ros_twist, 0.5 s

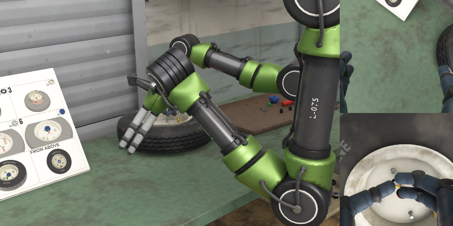R 744 4 73, 9 -10 -99, -88 -47 -3, 1, tips 0 -10 129, 12 6 131, -12 10 131. L 499 298 152, 58 10 -81, 43 -88 20, 126, tips 0 75 146, 12 -74 146, -12 -74 146. Base. Camera -339 933 505, 72 -63 -29, -66 -75 -4

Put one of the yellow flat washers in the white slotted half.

right_twist: {linear: {x: 0.017, y: -0.010, z: -0.028}, angular: {x: 0.00, y: 0.00, z: 0.00}}
right_gripper: {position: 0.000}
right_thumb: {thumb_x: 0.000, thumb_y: 0.000, thumb_z: 0.000}
right_index: {index_x: 0.000, index_y: 0.000, index_z: 0.000}
right_middle: {middle_x: 0.000, middle_y: 0.000, middle_z: 0.000}
left_twist: {linear: {x: 0.000, y: 0.000, z: 0.000}, angular: {x: 0.00, y: 0.00, z: 0.00}}
left_gripper: {position: 0.126}
left_thumb: {thumb_x: 0.000, thumb_y: 0.000, thumb_z: 0.000}
left_index: {index_x: 0.000, index_y: 0.000, index_z: 0.000}
left_middle: {middle_x: 0.000, middle_y: 0.000, middle_z: 0.000}
cmd_vel: {linear: {x: 0.000, y: 0.000}, angular: {z: 0.000}}
